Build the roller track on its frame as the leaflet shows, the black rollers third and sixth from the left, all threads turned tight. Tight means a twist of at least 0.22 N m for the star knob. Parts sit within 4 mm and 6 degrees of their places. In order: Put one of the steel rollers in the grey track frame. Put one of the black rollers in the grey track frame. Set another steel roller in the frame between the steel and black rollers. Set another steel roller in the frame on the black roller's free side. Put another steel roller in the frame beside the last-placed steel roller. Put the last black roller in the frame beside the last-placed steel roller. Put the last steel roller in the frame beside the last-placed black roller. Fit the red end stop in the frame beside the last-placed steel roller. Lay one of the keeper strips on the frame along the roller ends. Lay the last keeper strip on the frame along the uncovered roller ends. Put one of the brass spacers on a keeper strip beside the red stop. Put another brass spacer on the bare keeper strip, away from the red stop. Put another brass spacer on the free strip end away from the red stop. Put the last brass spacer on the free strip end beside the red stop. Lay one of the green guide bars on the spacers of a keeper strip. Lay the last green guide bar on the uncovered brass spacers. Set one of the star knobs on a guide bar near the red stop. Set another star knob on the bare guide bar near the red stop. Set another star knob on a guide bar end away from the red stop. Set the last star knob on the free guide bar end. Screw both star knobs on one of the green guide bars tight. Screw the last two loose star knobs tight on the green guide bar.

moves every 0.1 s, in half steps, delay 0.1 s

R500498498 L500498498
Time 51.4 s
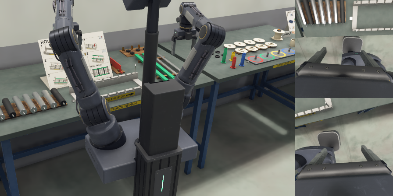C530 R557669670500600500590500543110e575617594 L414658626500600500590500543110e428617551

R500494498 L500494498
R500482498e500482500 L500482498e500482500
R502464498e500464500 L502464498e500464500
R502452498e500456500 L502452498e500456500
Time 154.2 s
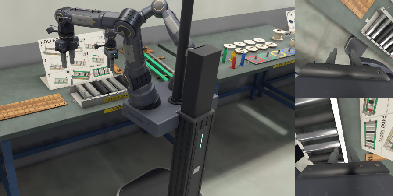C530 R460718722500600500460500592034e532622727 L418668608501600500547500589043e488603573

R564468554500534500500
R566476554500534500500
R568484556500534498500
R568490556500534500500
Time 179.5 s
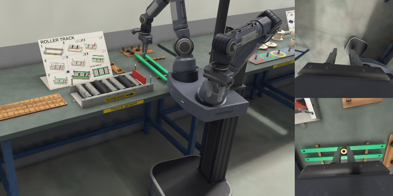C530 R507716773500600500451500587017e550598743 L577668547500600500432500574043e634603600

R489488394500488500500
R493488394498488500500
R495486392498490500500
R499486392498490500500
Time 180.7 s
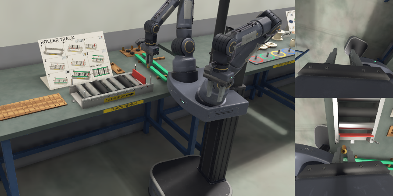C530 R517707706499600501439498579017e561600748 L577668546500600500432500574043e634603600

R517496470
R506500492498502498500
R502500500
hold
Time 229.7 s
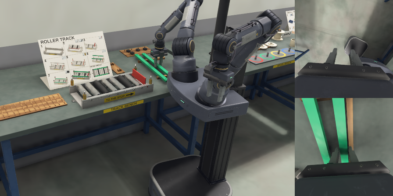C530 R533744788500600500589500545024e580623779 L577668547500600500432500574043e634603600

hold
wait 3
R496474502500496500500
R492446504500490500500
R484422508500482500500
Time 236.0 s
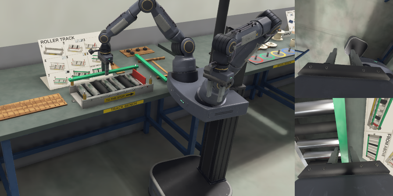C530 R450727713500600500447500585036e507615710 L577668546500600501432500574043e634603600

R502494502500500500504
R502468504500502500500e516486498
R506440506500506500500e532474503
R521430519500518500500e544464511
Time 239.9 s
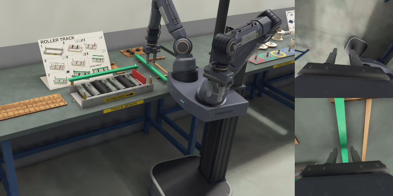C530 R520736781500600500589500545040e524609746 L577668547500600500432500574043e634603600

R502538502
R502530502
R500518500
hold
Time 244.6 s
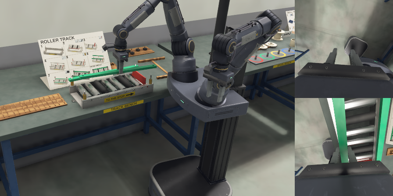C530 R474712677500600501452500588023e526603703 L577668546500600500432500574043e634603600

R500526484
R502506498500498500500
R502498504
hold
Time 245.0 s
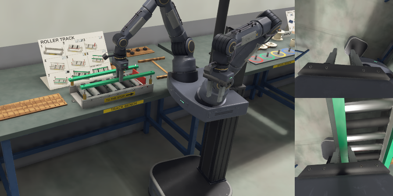C530 R474717674500600500447500585023e524604701 L577668546500600501432500574043e634603600

hold
hold
R502498504
hold
R502498504
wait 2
R502506502
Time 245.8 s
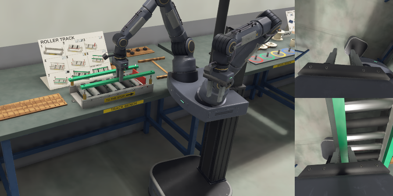C530 R474717675500600500447500585023e524604701 L577668546500600501432500574043e634603600

R504514502
R504518502
R502514502
R502508502
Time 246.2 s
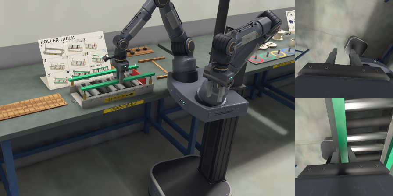C530 R474721675500600500447500585023e522606700 L577668546500600501432500574043e634603600

hold
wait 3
R500500500
R500520500
R502536502
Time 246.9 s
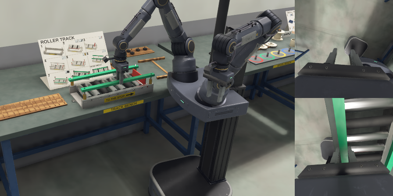C530 R474721675500600500447500585023e522606700 L577668546500600501432500574043e634603600

R502526504
R502510502498498502500
hold
hold
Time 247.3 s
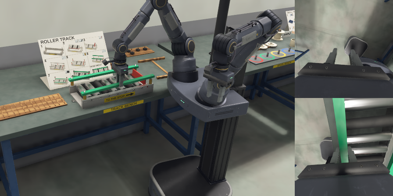C530 R474725675501600500447500585023e519608698 L577668546500600501432500574043e634603600

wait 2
R502506502
R502504504
R502502504
R504502502
hold
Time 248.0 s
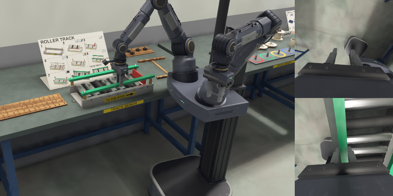C530 R474725675501600500447500585023e519608699 L577668546500600501432500574043e634603600

R502502500
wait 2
R500502502
R498500502
hold
R500502504500500502500
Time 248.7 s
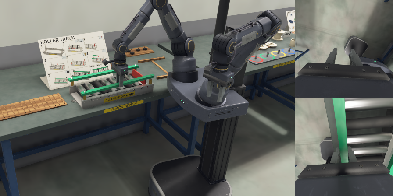C530 R474726675500600500447500585023e519608699 L577668546500600501432500574043e634603600

hold
R502500504500498500500
R502500502498496500500
R502502502498496502500
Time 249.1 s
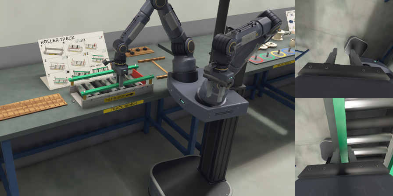C530 R474726675500600500447500585023e519608699 L577668546500600501432500574043e634603600

R500502502498496504500
R500502502498498504500
R500502502
R500502502496500502500
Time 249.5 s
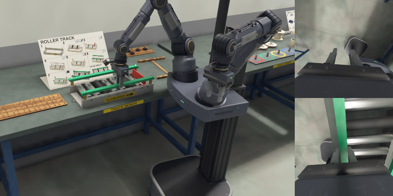C530 R474727675498600498446500584023e519608699 L577668546500600501432500574043e634603600

R500502502
R500504500496502504500
hold
R500504500498500502500
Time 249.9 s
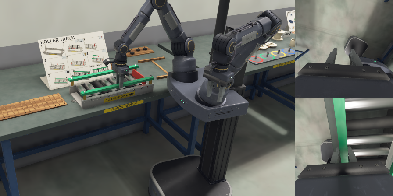C530 R474727675497600497447501585023e519608700 L577668546500600501432500574043e634603600

hold
R502504500498498500500
R502502500
hold
R502498502500500500500
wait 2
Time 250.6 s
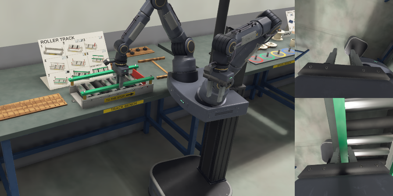C530 R474727675497600497447501584023e519608700 L577668546500600501432500574043e634603600

hold
hold
R500500502500500500513
hold
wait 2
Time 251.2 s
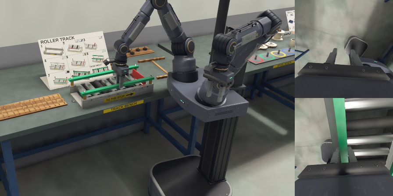C530 R474727675497600497447502584023e519608700 L577668546500600501432500574043e634603600

hold
hold
R504496502500500500508
R504478502
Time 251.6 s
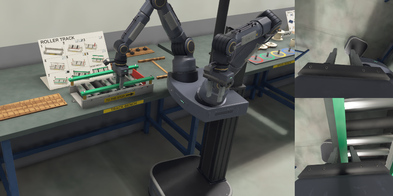C530 R474727675498600497447502585043e519608700 L577668546500600501432500574043e634603600

R502452506
R505440532500502500500
R512444566500504500500
R517460591500506498500
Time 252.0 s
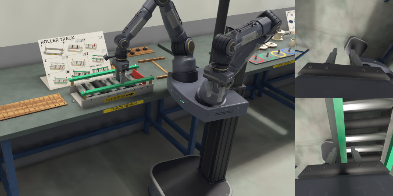C530 R474719677497600497447501585044e524604705 L577668546500600501432500574043e634603600

R521478607500506498500
R521492609502506500500
R521500609502506500500
R521504609500506498500
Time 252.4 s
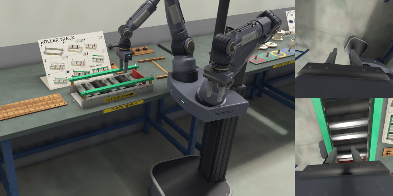C530 R478713699498600497451501587044e532599720 L577668546500600501432500574043e634603600

R523506611500506498500
R523508609502506500500
R521510611502506500500
R521512611502506500500
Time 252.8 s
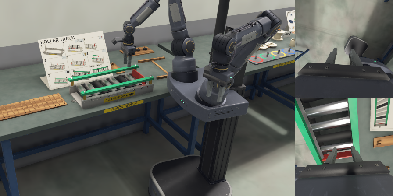C530 R482714722498600497455502589044e537599731 L577668547500600501432500574043e634603600

R521512609502506500500
R523514609502506500500
R523514609500504500500
R523516607500504500500
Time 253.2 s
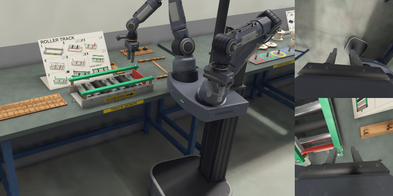C530 R488718749498600498459501591044e538600738 L577668547500600501432500574043e634603600

R523518607
R523520607502502500500
R523520605502502498500
R523520607
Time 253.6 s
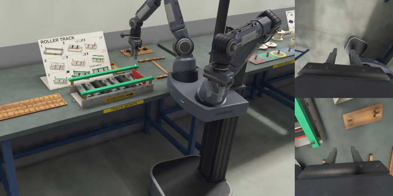C530 R492722773498600498461501592044e531604742 L577668547500600501432500574043e634603600

R523520609502502500500
R523520607
R523518607502502500500
R523516605e469544545
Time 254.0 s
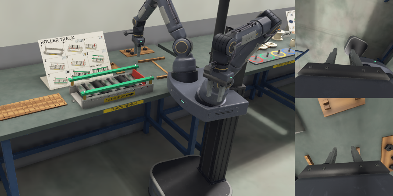C530 R497726796499600498462501593044e523612751 L577668547500600501432500574043e634603600

R523514605502502500500e473550549
R523514607e480554555
R523514605500502500500e486558560
R523514607500504500500
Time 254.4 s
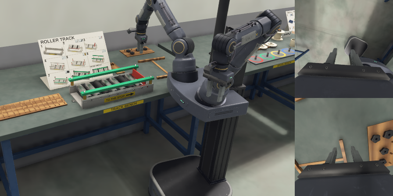C530 R502730820499600499464501593044e518624764 L577668547500600501432500574043e634603600

R521514605
R523514609502502500500
R523514607502502500500
R521512603502504500500
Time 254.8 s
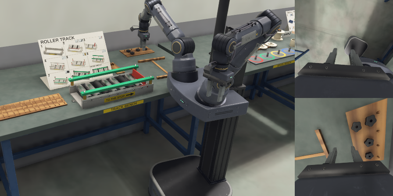C530 R507733844500600498465501594044e519641778 L577668547500600501432500574043e634603600

R519510599
R516510586
R514508568502502500500
R511504548
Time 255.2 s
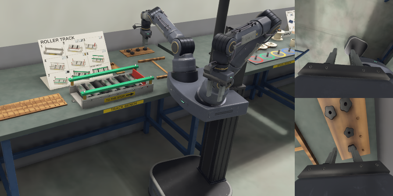C530 R510736862500600498467502594044e525657789 L577668547500600501432500574043e634603600

R503500524
hold
hold
hold
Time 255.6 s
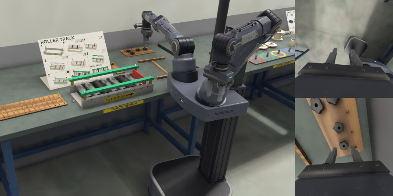C530 R511737869500600499468501595044e531669794 L577668547500600500432500574043e634603600

R500498500502500500500
R500504500
R500520498
R500536496
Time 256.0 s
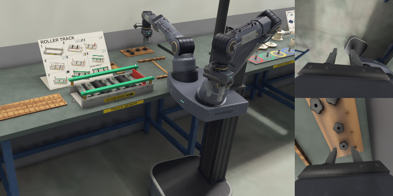C530 R511738869500600500468500595044e531669794 L577668547500600500432500574043e634603600

R500538498
R500528500
R502512498
R500502498
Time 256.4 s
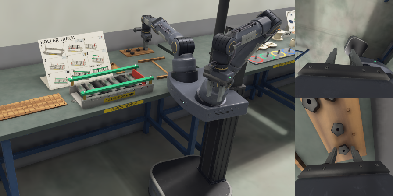C530 R511745869500600500468500595044e531673794 L577668547500600500432500574043e634603600

hold
R502498500500502500482
hold
hold
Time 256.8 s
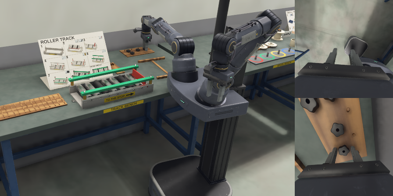C530 R511745869500600500469500595044e531673794 L577668547500600500432500574043e634603600

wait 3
R500498498
R500498498500500500492
hold
hold
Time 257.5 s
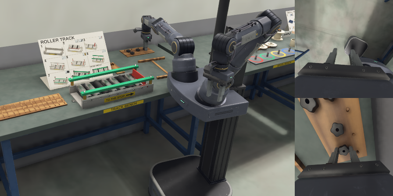C530 R511745869500600500469500595033e531673794 L577668547500600500432500574043e634603600

hold
hold
R502498496
R502496494
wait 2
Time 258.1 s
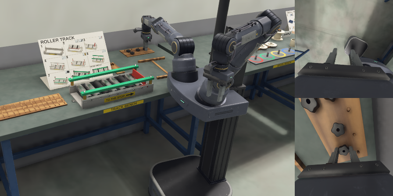C530 R511745868500600500468501595032e530672794 L577668547500600500432500574043e634603600

hold
R500472496
R500448488
R499442468500502502500
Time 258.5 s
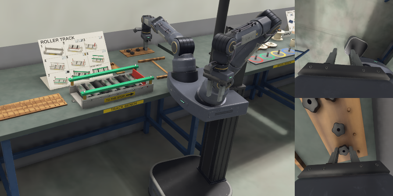C530 R511741868500600500469500595032e529666792 L577668547500600500432500574043e634603600

R498452448500506500500
R498456432500508498500e462400445
R498460416500510498500e466400435
R499462400500510500500e476396427
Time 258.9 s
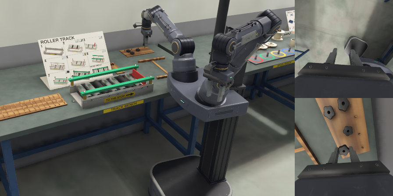C530 R510731856500600500473500596032e521643781 L577668547500600500432500574043e634603600

R499466394498512500500e488404428
R497470396498512500500e498416430
R497474392498512500500
R497474392498510498500
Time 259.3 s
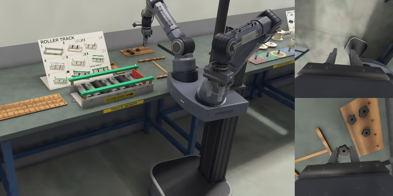C530 R510725836499600501480499598032e520627769 L577668547500600500432500574043e634603600

R497476394498510498500
R497478396498508500500
R497478396500506500500
R497478394500506500500
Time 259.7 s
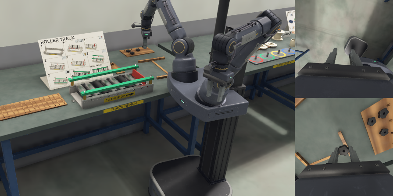C530 R509719810499600500488500599032e528609751 L577668547500600500432500574043e634603600

R499478394
R499480396498502498500
R497480394
R497480392
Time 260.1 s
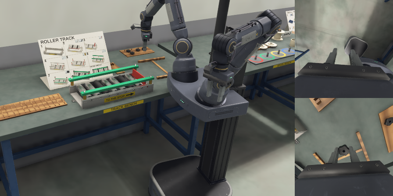C530 R508716789500600501491499600032e540601744 L577668547500600500432500574043e634603600

R499482392498498500500
R499484396498496500500
R499484394500494500500
R499484392500494500500
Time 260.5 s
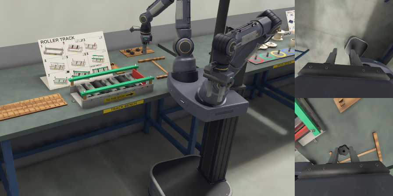C530 R507712766500600500489500599032e558598744 L577668547500600500432500574043e634603600

R501484396498494500500
R501484394498494500500
R505486392498492500500
R509486392498492500500
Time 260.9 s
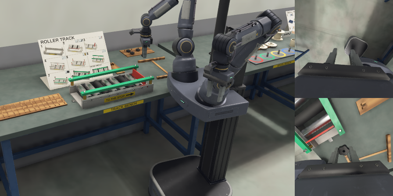C530 R507708743499600501484499599032e567599746 L577668547500600500432500574043e634603600

R515486396498492500500
R523488397498490498500
R535492397498486498500
R541494407498486498500
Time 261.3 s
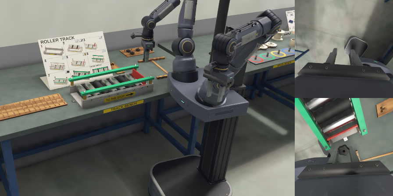C530 R512705717499600501475499597032e565599748 L577668547500600500432500574043e634603600

R538496427498490498500
R527496451496494498500
R515498474
R504500494498498500500
